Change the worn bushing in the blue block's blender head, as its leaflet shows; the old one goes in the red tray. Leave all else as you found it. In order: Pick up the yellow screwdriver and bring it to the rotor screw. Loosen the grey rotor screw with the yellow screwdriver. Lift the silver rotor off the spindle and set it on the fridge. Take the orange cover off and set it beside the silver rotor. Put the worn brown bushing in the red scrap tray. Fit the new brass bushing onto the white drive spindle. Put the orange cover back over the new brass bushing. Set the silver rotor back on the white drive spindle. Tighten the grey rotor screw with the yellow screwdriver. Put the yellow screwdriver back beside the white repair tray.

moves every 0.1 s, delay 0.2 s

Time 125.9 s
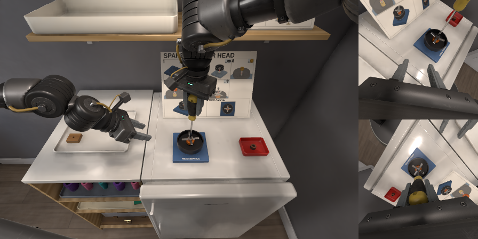C546 R510595348500600500426500568033e551503301 L471618345559574533549500413050e370553313 E512546

R500502500500565501500
R500502500500565501500
R500502500500565500500
R500502501499564500500e503512506
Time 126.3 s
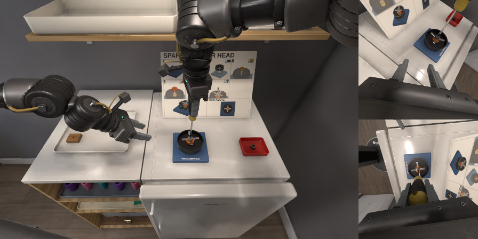C546 R510595348500600500504500600033e555509305 L471618345558574532549500413050e370553313 E512546

R500502501499565500500e502507503
R501502500500566500500e502503501
R500502499501565500500e503502501
R501502500500565500500e502502501
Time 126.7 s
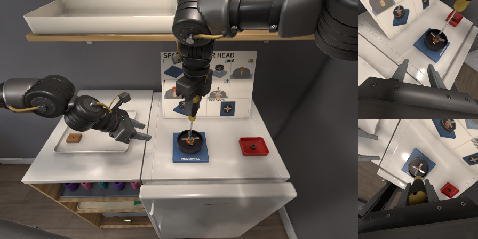C546 R510595348500600500579500562033e556512306 L471618345559574532549500413050e370553313 E512546

R501502500500565500500e500500500
R501502500500565500500e500499500
R500502500500565500500e500501501
R501502500500564500500e500502501
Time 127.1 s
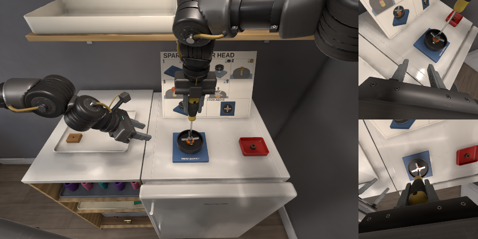C546 R511595348500600500598500479033e556512307 L471618345558574532549500413050e370553313 E512546

R501502500500565500500e500501500
R501502500500565500500e500499499
R500502500500565500500e499501500
R500502500500561500500e499501500
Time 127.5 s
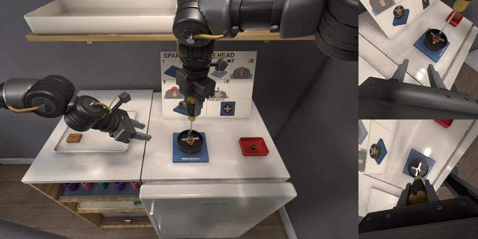C546 R511595348500600500547500411033e556512307 L471618345559574532549500413050e370553313 E512546

R500502500500541500500
hold
R501502500500506500500
hold
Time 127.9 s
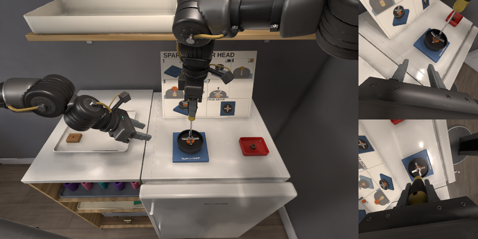C546 R511594348500600500484500401033e556512306 L471618345559574532549500413050e370553313 E512546

hold
R501501500499493500500
R501501500499484500500
R501499500500485500500
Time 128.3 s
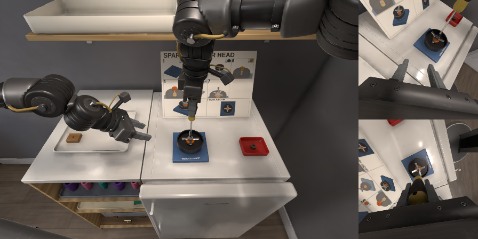C546 R511594348500600501483501401033e556512306 L471618345559574532549500413050e370553313 E512546

R500495500
R500489499501502500500
R501484498502508500500
R502485494506513500500
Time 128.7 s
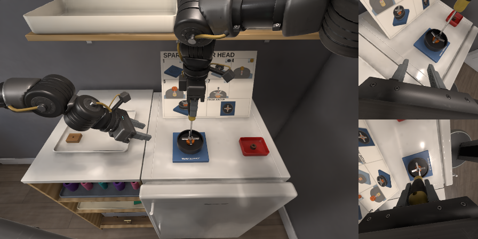C546 R511593348500600500499500400033e556510305 L471618345559574532549500413050e370553312 E512546

R503490490511516501500e522488495 L502498500499499500500
R504494486515518502500 L510491499492496497500
R505495484517518504500 L521482499483491494500
R506495483518518505500 L533472498471485492500
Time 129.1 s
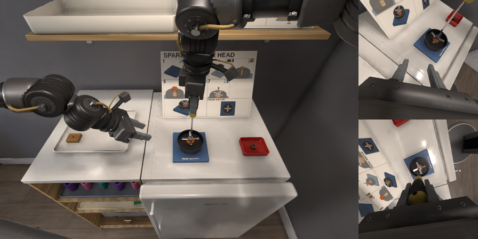C546 R511589345500599511480511403033e564506303 L471618345558575532550498413050e371552313 E512546

R506496483518518506500 L540465499462480491500
R505496484517518507500e506483489 L544460499457476492500e538471526
R503496486515517508500e499480487 L544460498456475494500e539474524
R502496488511514507500e496484490 L543459497456475498500e541477522
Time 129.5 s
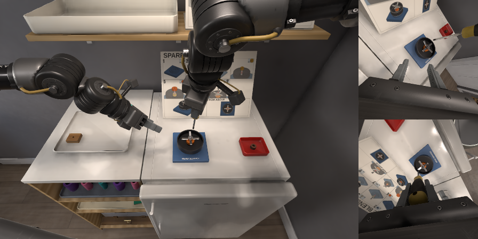C546 R513587339499593536456531416033e570502301 L484606345563577514564459435050e382543323 E512546

R502498491508510506500 L542462497456475500500e540484520
L539471496458473502500
R501500500502502501500 L534485494462471505500
R500500500 L528499490465468507500
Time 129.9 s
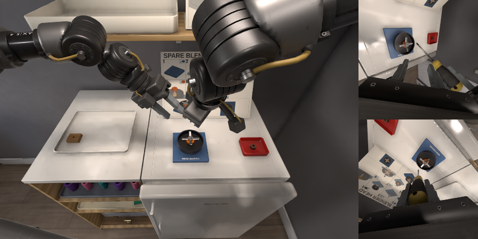C546 R515586335498587550439538431033e570498299 L501591344565575489575434494050e398536331 E512546

L523509488469467507500
L518514489475471506500
L515513493482479505500
L509509497490488503500
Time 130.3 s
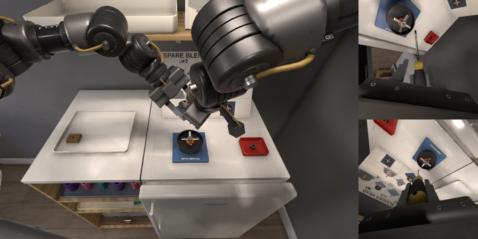C546 R515586335498587550438538431033e569498298 L512591340565574483569452553050e406540335 E512546

L504504499496495501500
hold
hold
hold
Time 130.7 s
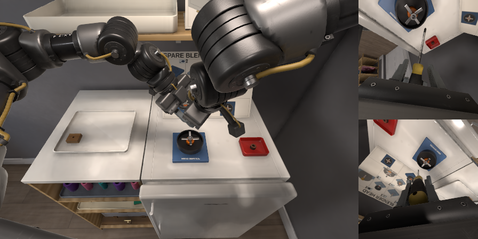C546 R515586335498587550438538431033e569498298 L515594339565574483562462569050e408542336 E512546

hold
L501500500500500500460
L501500500500500500460
L500500500500500500460
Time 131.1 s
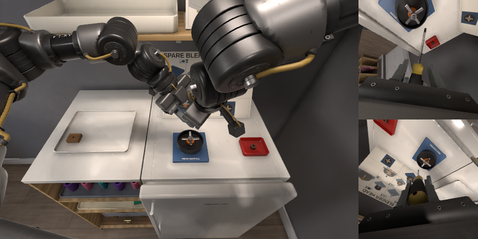C546 R515586335498587550438538431033e569498298 L515594339565574483562462569050e408542336 E512546

L500500500500500500461
hold
hold
hold
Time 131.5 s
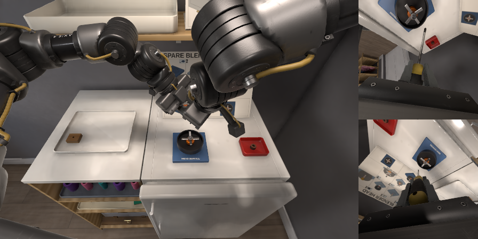C546 R515586335498587550438538431033e569498298 L515594339565574483562462569027e409542337 E512546

hold
hold
hold
R500499500500500500527
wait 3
L500499499
hold
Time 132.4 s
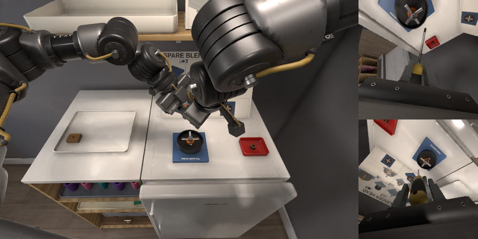C546 R515586335498587550438538431060e569498298 L515594339565574483562462569027e409542337 E512546

R500496496
R500487491
R501475485
R501466480
R503463477 L494502502503502500500
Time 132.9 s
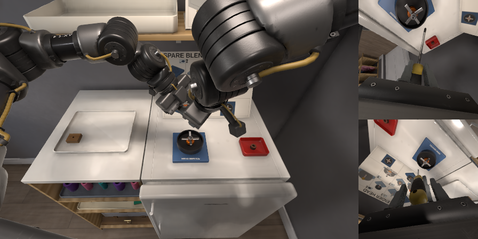C546 R515583333498587550438538431060e570494295 L515594339565574483562462569027e409542336 E512546

R506462477e510471471 L482506507508506499500
R514470480e514470466 L467511514514511499500e473498490
R523481484e523477471 L455515519520515499500e465498486
R528490488e527488480 L448518522524519499500e461500483
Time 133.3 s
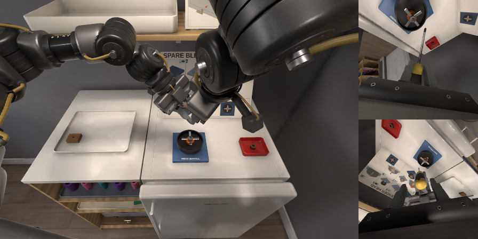C546 R516568324498586550438539431060e574483285 L510595341565575485565457563027e403543335 E512546

R525495492 L447519523525521499500e462504481
R517498496 L447519524524521500500e464503480
L446519524524521501500
R501500499 L446518522524521502500
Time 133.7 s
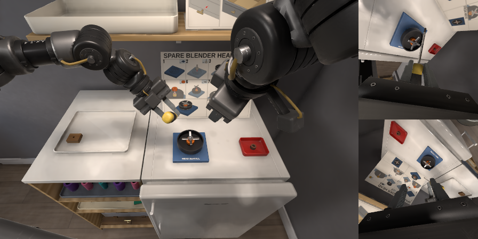C546 R526565320498586550438538431060e584480279 L490602349563577492576441527027e388543327 E512546

L445519522525521502500
L445519523525522503500
R501500500 L446519523524522503500
L447518523524522504500e480502481
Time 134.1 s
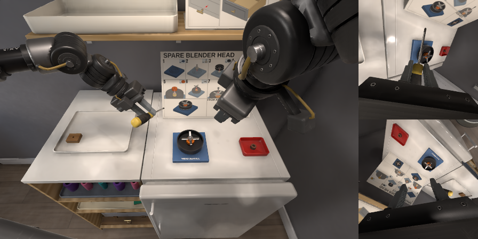C546 R527564320498587550438538431060e585480279 L469610358560580501579441485027e377545319 E512546

L447518523523522505500
L446518523524523506500
L446518523523522506500
L446519523523522507500
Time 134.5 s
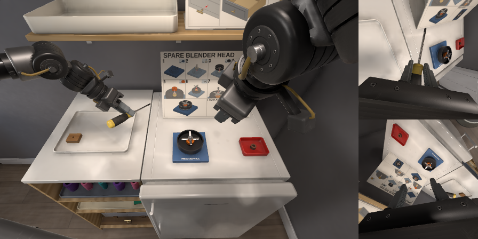C546 R527564320498587550438538431060e584480279 L448617367557582509571457445027e369547312 E512546

L446519523523523508500
L447518523522523508500
L448519523521523509500e498501497
L455521522519524509500
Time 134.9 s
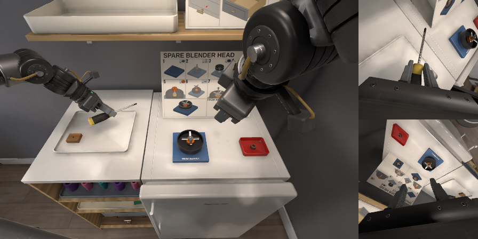C546 R527564320498587550438538431060e585480279 L426625376553583518552485416027e365549307 E512546

L466523520515527509500
L480523517510526507500
L492520513506522505500
L498514508503515503500
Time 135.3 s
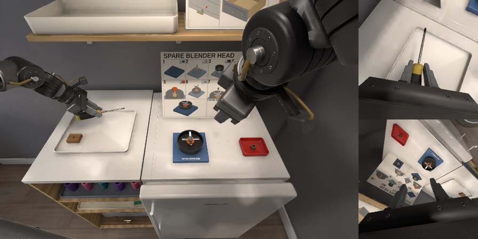C546 R527565320498587550438539431060e585480279 L410634384550584519520510403027e370550312 E512546

L500506503501507502500
hold
hold
hold
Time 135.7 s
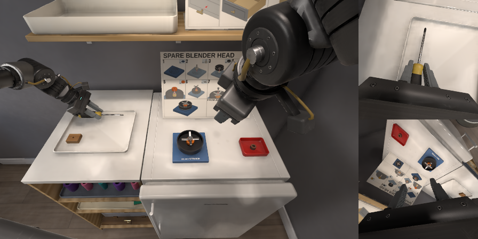C546 R527565320498587550438538431060e584480279 L408639387550586513502514401027e374551317 E512546

L500505500496500500500
L500509500492500500500
L500512499490501500500
L501511499491500500500
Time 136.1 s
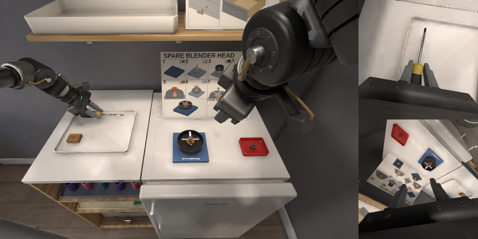C546 R527565320498587550438538431060e584480279 L408640387550586511502511401027e378552320 E512546

L501510500494500500500
L500508499
L500505499499500500500
hold
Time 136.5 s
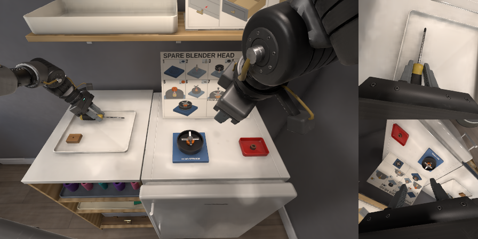C546 R527565320498587550438538431060e584480279 L408644387550587501502500400027e384555325 E512546

L500500500
hold
hold
L500500500500500500533
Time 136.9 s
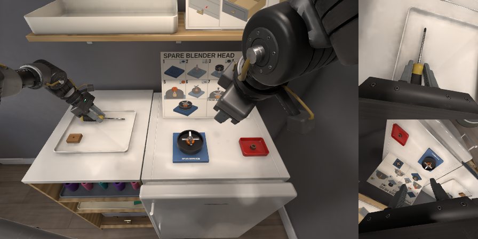C546 R527565320498587550438538431060e584480279 L408645387550586501502500400027e384556325 E512546

hold
hold
hold
hold
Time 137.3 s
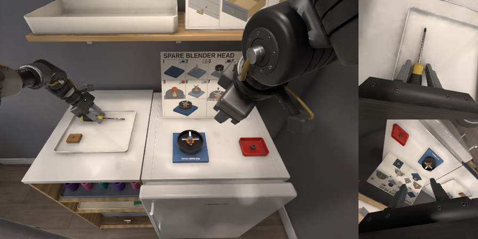C546 R527565320498587550438538431060e584480279 L408645387550586501502500400052e384556325 E512546

hold
L500494500502500500500
L500484500506499500500
L500473498510498500500
L500466493512498500500
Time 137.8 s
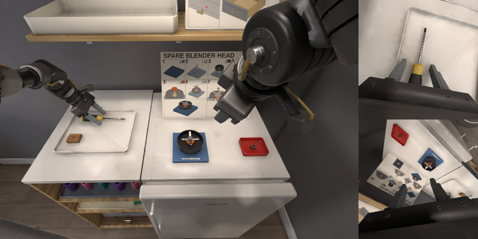C546 R527565320498587550438538431060e584480279 L408644387550586502502501400060e382554323 E512546

L500465484512499500500
L500467472511500500500
L501470465510501500500
L501474464509502500500
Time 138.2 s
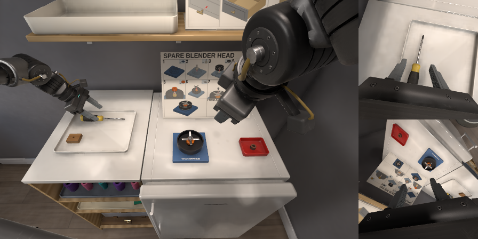C546 R527565320498587550438538431060e584480279 L408631383549585517504517402060e366547308 E512546

L501479469507502500500
L500484476505501500500
L501490486503501500500
hold
